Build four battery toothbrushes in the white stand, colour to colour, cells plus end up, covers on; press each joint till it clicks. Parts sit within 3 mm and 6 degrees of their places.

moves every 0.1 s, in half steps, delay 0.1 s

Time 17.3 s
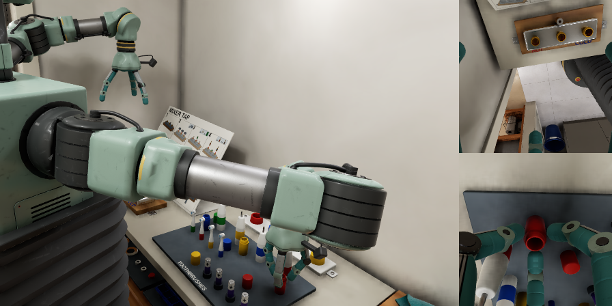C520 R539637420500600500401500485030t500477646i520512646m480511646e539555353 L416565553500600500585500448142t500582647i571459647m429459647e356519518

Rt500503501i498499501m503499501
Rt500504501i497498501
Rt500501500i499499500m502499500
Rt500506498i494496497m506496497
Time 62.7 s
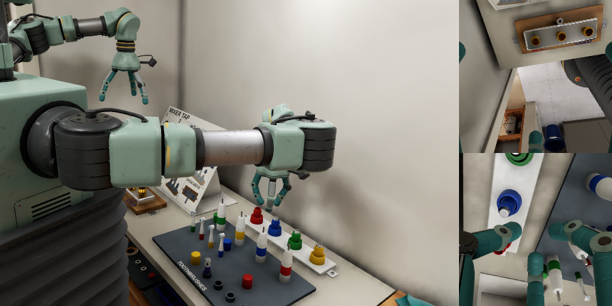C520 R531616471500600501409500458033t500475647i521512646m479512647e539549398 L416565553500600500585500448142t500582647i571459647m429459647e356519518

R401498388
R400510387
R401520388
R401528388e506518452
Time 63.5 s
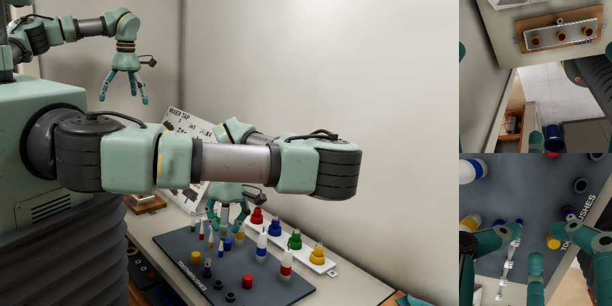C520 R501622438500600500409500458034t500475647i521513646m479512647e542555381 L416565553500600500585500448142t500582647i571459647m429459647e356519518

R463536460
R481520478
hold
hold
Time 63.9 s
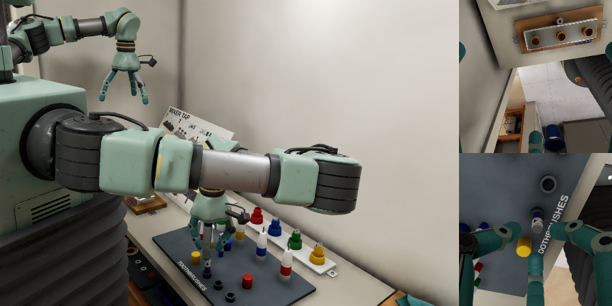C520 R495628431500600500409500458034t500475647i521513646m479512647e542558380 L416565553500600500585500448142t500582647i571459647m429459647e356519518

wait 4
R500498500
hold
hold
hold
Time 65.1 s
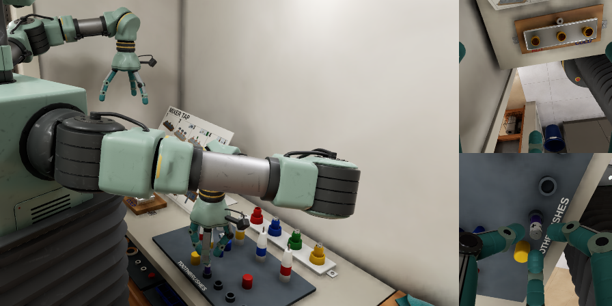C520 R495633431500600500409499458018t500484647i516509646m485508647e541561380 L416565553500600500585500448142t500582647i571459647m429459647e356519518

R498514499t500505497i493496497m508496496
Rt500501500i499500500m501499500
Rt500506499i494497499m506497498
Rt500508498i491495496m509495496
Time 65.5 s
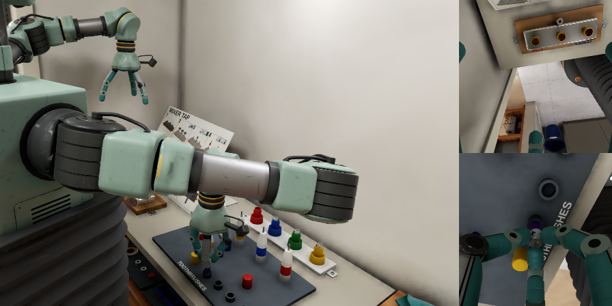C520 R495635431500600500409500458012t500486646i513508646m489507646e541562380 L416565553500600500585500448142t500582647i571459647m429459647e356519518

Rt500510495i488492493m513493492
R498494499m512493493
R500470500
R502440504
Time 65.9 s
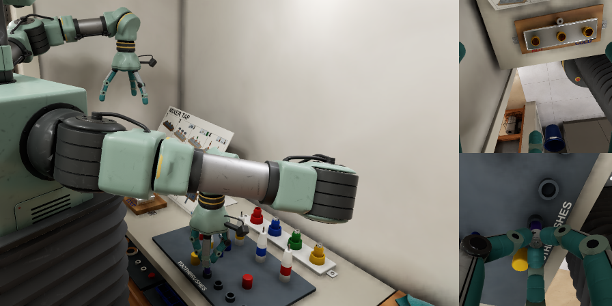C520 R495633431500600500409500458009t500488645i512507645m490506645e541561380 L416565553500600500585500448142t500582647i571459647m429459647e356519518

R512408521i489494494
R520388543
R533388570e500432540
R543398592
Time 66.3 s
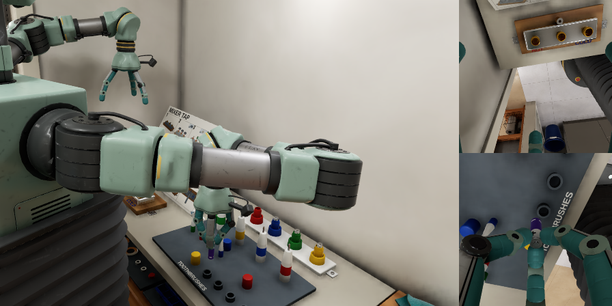C520 R498619437500600500409500458009t500488645i512507645m490506645e542553382 L416565553500600500585500448142t500582647i571459647m429459647e356519518

R553416610
R559434622
R563450630
R564464631501500498500
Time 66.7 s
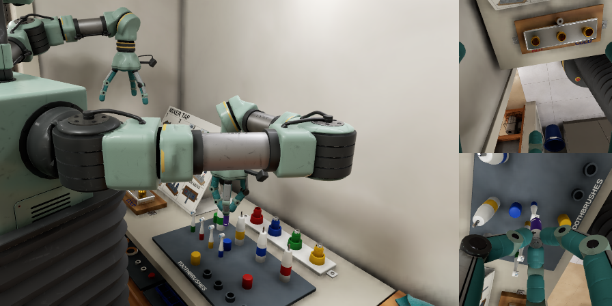C520 R508608455499600500409499458009t500488645i512507645m490506645e540546393 L416565553500600500585500448142t500582647i571459647m429459647e356519518

R566478632
R566488635
R566502635
R566516632
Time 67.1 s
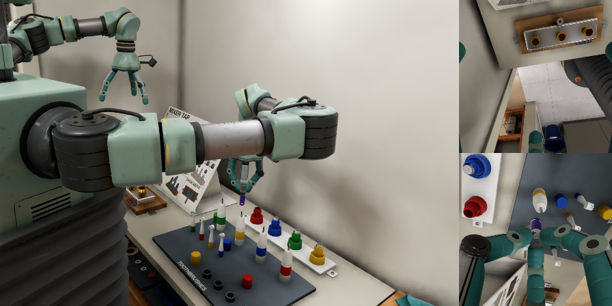C520 R520605479499600499409499458009t500488645i512507645m490506645e536543408 L416565553500600500585500448142t500582647i571459647m429459647e356519518

R564538628
R558556616
R545570589
R530572557
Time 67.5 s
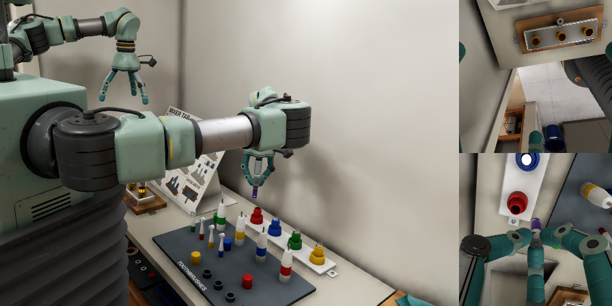C520 R529614497499600499409499458009t500488645i512507645m490506645e528547425 L416565553500600500585500448142t500582647i571459647m429459647e356519518

R517554528
hold
hold
R500502497
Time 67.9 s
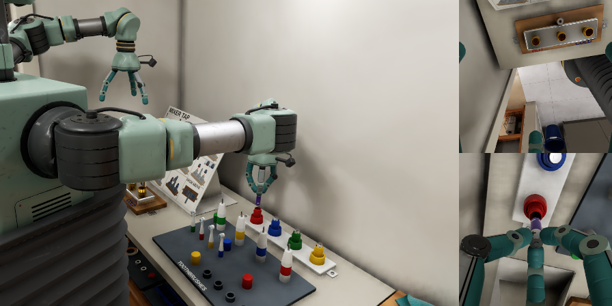C520 R530619499500600500409500458009t500488645i512507645m490506645e525551429 L416565553500600500585500448142t500582647i571459647m429459647e356519518

hold
hold
R498502499500500497500
R498504499
R498508499497500498500
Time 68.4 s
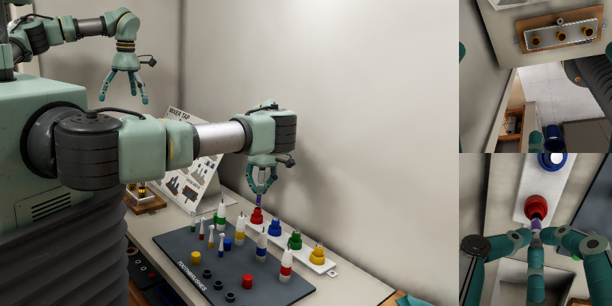C520 R530620499501600500409501458009t500488645i512507645m490506645e525552429 L416565553500600500585500448142t500582647i571459647m429459647e356519518

R497512498498500499500i488494493m511495494
R497516498
R498518496
R498524496
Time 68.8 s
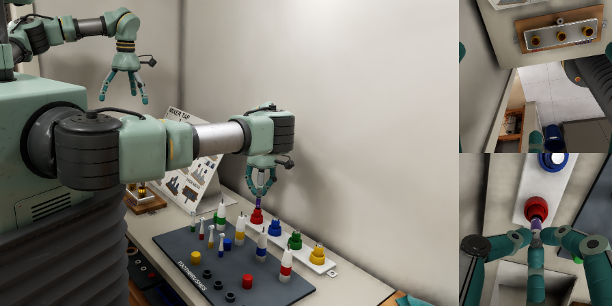C520 R530622500501600499409501458009t500488645i511507645m490506645e524553430 L416565553500600500585500448142t500582647i571459647m429459647e356519518

R498532496
R498538496
R500540497
R498534496
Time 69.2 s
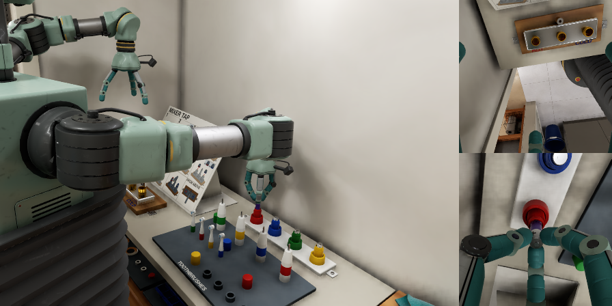C520 R530629499501600499409501458009t500488645i511507645m490506645e524557430 L416565553500600500585500448142t500582647i571459647m429459647e356519518

R500524497
hold
hold
R498500496
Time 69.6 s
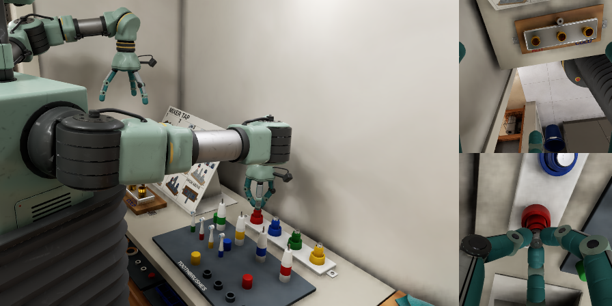C520 R530632499501600499409501458009t500488645i511507645m490506645e523559430 L416565553500600500585500448142t500582647i571459647m429459647e356519518

hold
hold
hold
R500498497t500504498i494497497m506497497
R500496497t500501500i500500501m501500500
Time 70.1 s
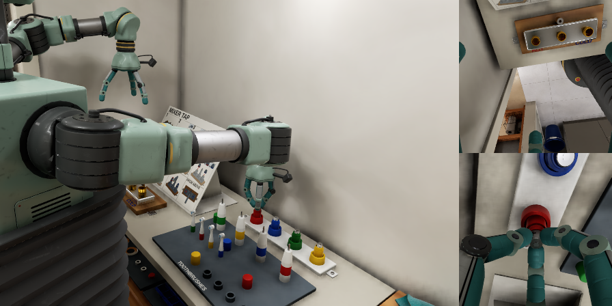C520 R530632499501600499409501458009t500488645i511507645m490506645e523559430 L416565553500600500585500448142t500582647i571459647m429459647e356519518

Rt500498500i501501500m499501500
R495492496t500497500i502501500m498501500
R486472492500502500500t500496499i503502499m497502499
R472448484500504500500t500492500i508504500m492505500
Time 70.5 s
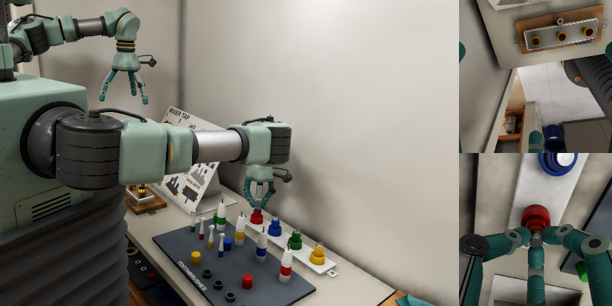C520 R530631499501600499409501458014t500485646i514508645m488508645e523558430 L416565553500600500585500448142t500582647i571459647m429459647e356519518

R443430470502510501500t500483501i515508501m484509501
R415422456502516501500i513507501
R392426444502520501500
R383436439502522501500t500496500m495502500
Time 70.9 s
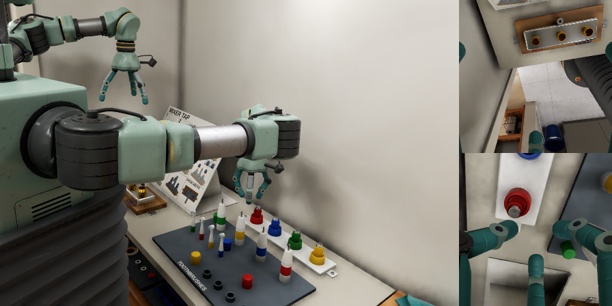C520 R516619493501600500406501466047t500468647i527516646m473516646e528552424 L416565553500600500585500448142t500582647i571459647m429459647e356519518

R390458443500518503500
R412476451500514503500
R442490467
R469496482
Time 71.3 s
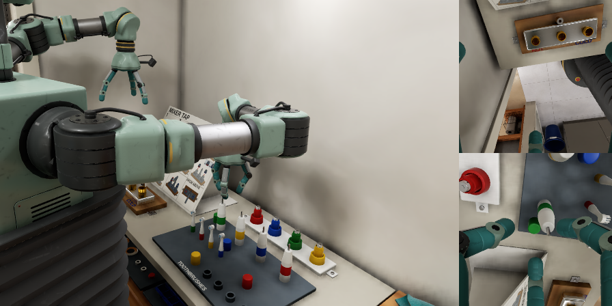C520 R504615487500600500404500473049t500467646i528516646m472516646e530550421 L416565553500600500585500448142t500582647i571459647m429459647e356519518

R489498492500502500500
hold
hold
hold
R498542499t500504500i497498500m503498500
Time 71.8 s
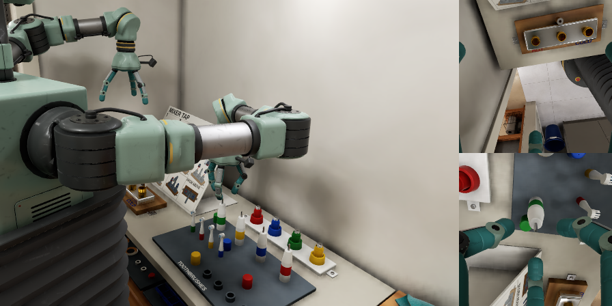C520 R502615486500600500404500474049t500467646i528516646m472516646e530550421 L416565553500600500585500448142t500582647i571459647m429459647e356519518

R498584499t500512500i490494500m510495500
R498608496
R500602497t500510500i490494500m510494500
R500572497t500503499i496498499m504498499
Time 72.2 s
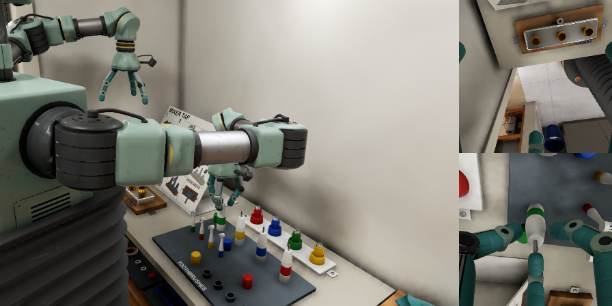C520 R502629486500600500404500474028t500479646i519511646m481512646e529559421 L416565553500600500585500448142t500582647i571459647m429459647e356519518

R498542496t500502500i498499500m501499500
Rt500502499i498499499m502499499
Rt500506498i493496497m506496497
R498500499t500509496i489494495m511493495
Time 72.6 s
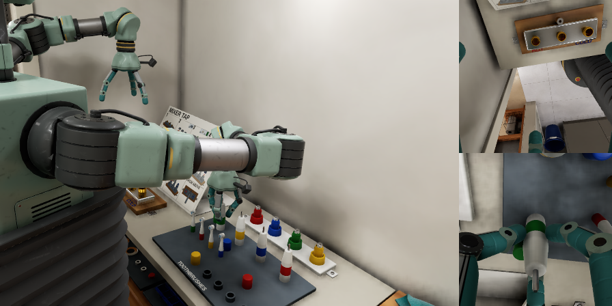C520 R502634486500600500404500474023t500481646i517510646m483510646e529562421 L416565553500600500585500448142t500582647i571459647m429459647e356519518

R498496499i489494495
R498474499i490494495m510494495
R502448497t500508497m510494495
R526424489i490494495
R554416478502500497500t500509497m511494495
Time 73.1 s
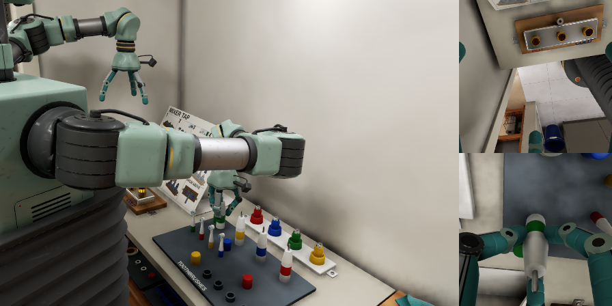C520 R503629486500600500404500474021t500482646i516509645m484509645e529559421 L416565553500600500585500448142t500582647i571459647m429459647e356519518

R582424467504500495500t500509496i489493495
R602440457505498494500
R615454454506498492500
R622464451507498490500
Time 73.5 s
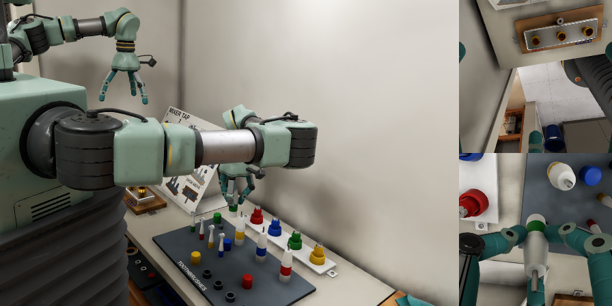C520 R515619481503600502404503473020t500482646i516509646m484510645e535552411 L416565553500600500585500448142t500582647i571459647m429459647e356519518

R624472451507498490500
R624478451508498489500
R626482449507498490500
R622488451507498490500
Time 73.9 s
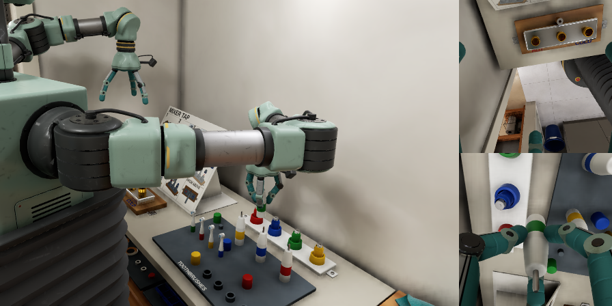C520 R535615474508600506404509472020t500482646i516509646m484510645e539549398 L416565553500600500585500448142t500582647i571459647m429459647e356519518

R608494456506498492500
R585502464505500494500
R554504475
R527502488
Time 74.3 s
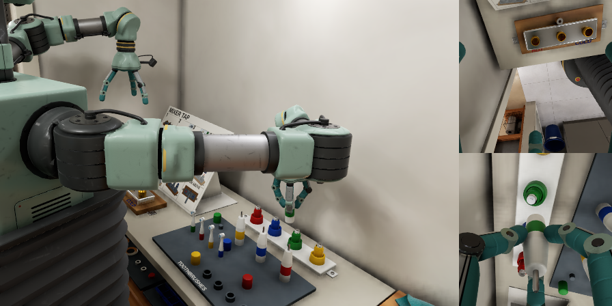C520 R551615467511599510405514472020t500482646i516509646m484510645e541549390 L416565553500600500585500448142t500582647i571459647m429459647e356519518

hold
hold
hold
hold
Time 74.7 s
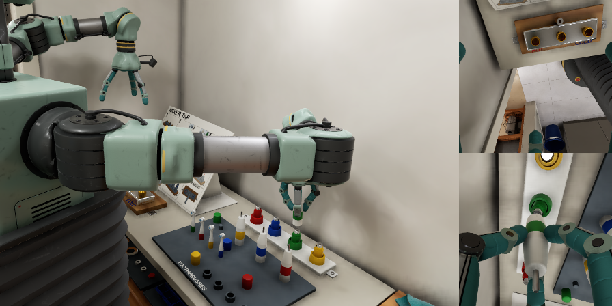C520 R554616466512599510405514472020t500482646i516509646m484510645e541550390 L416565553500600500585500448142t500582647i571459647m429459647e356519518

Ri489493494m511492495
hold
R496496499
hold
hold
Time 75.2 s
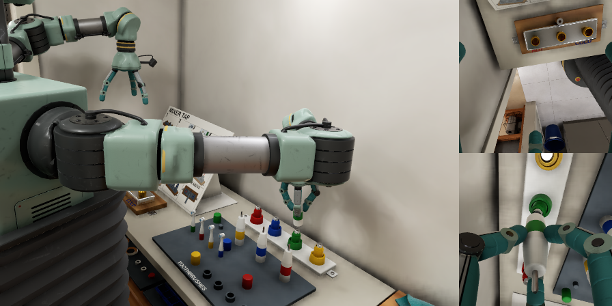C520 R554616466512599510405514472020t500482646i516509646m484509646e541550390 L416565553500600500585500448142t500582647i571459647m429459647e356519518

hold
R497518498
R498536496503500500500
R498542496
R500532497
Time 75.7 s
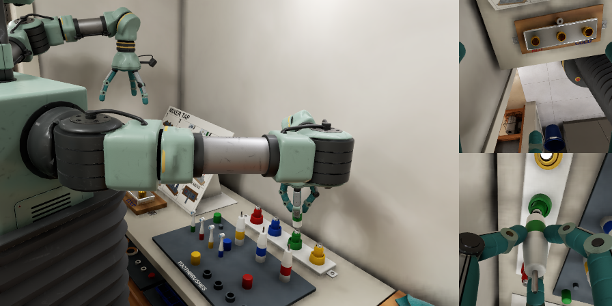C520 R553619466512599510405514472020t500482646i516509646m484509646e541552390 L416565553500600500585500448142t500582647i571459647m429459647e356519518

R503518500500500503500
R506506502498500506500
R509500504495500514500
R512498504492500521500
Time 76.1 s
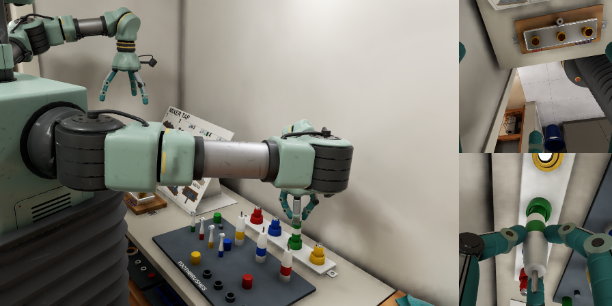C520 R554622466510599510405513473020t500482646i516509646m484509646e541553391 L416565553500600500585500448142t500582647i571459647m429459647e356519518

R510498503494500521500
R507500500495500516500
R500504503492500507500
R495508504489500502500
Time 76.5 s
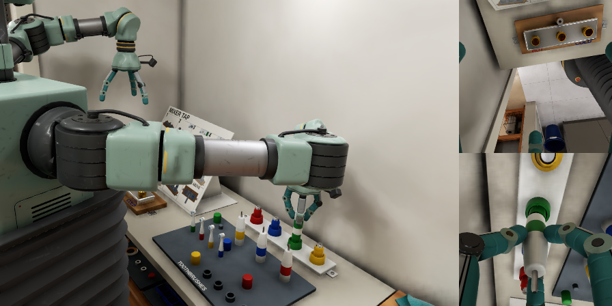C520 R556623467500600507404502472020t500482646i516509646m484509646e540554395 L416565553500600500585500448142t500582647i571459647m429459647e356519518

R495506504488500499500
hold
R497498500
hold
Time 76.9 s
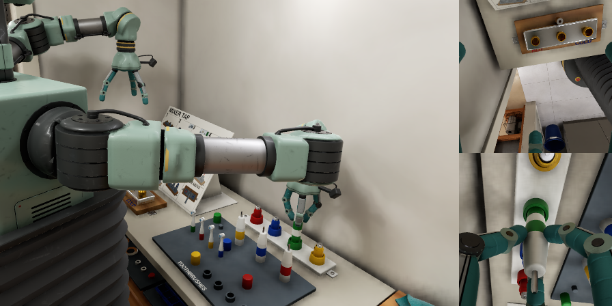C520 R555624468500600501404500472020t500482646i516509646m484509646e539553398 L416565553500600500585500448142t500582647i571459647m429459647e356519518

hold
R498508499t500517491i480488487m521488486
R498518499t500527483i469481475m532481474
R497526498t500529481i466480471m534480470
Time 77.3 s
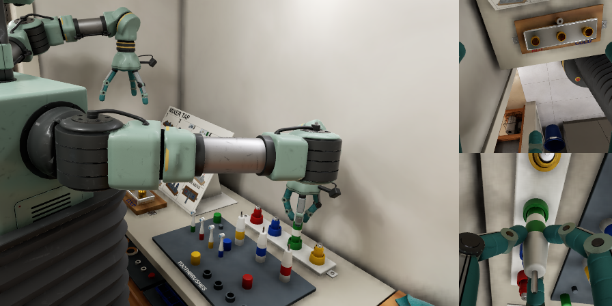C520 R555625468500600502404500472019t500483645i515509645m485509645e539554399 L416565553500600500585500448142t500582647i571459647m429459647e356519518

R497534498t500530480i465479469m535479468
R498538496t500532478i463478466m537478465
R498542496t500533476i461477463m538477463
Rm539477463
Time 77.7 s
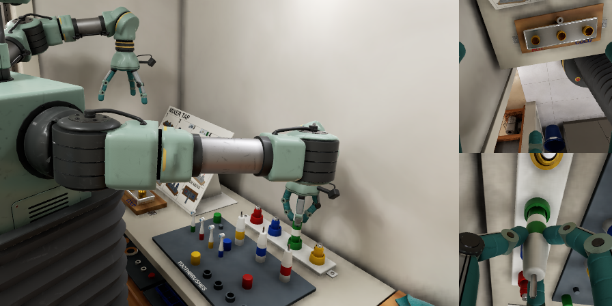C520 R555625468501600502404501472018t500483644i515509644m486509644e539555399 L415565553500600500585500448142t500582647i571459647m429459647e356519518

R499536494
R498520493
R499504492
R499494494
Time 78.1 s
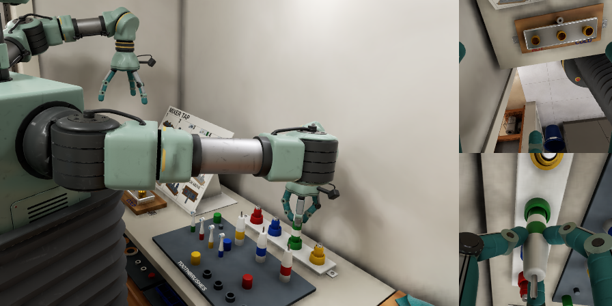C520 R555625468501600502404501472018t500483644i515508644m486509644e539555400 L416565553500600500585500448142t500582647i571459647m429459647e356519518

R499486494
R498482493
R496482495
hold
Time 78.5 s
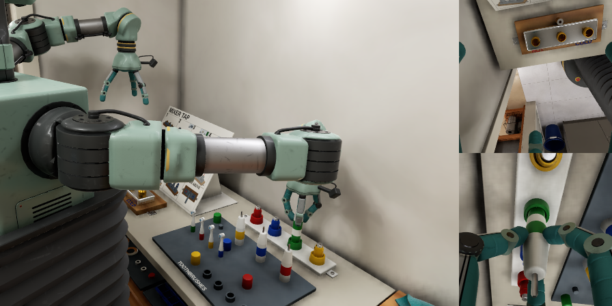C520 R556624468500600501404500472018t500483644i515508644m486509644e539553399 L416565553500600500585500448142t500582647i571459647m429459647e356519518

R497490498
hold
hold
R498504499t500526484i468481474m532481474
